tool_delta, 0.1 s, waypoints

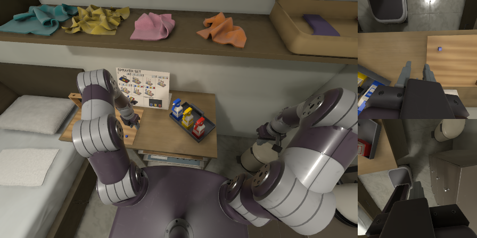R 403 630 277, 0 100 1, 99 0 -11, 0. L -280 750 437, 1 100 -1, -95 1 32, 33. Base. Camera 920, 0 84 55, 100 0 0

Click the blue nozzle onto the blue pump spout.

R500500500500500500501 L529585565499499484500 B500500500
